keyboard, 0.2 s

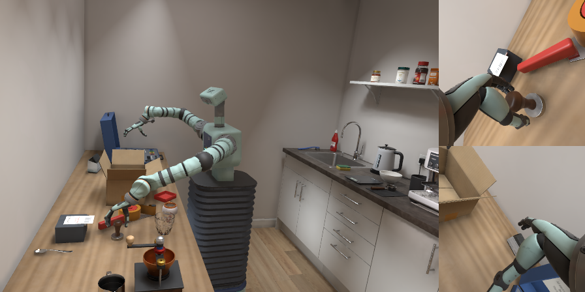R -530 454 2105, 1 100 0, -89 0 -47, 81, tips 13 -31 89, 18 110 90, 4 110 91. L -382 668 1267, 1 98 -19, 100 0 9, 58, tips 13 -4 105, 18 -75 106, 4 -75 105. Base. Camera 733, 2 21 98, 100 -9 0

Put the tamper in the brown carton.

L> x9 thumb 0 -1 0 index 0 1 0 middle 0 2 0
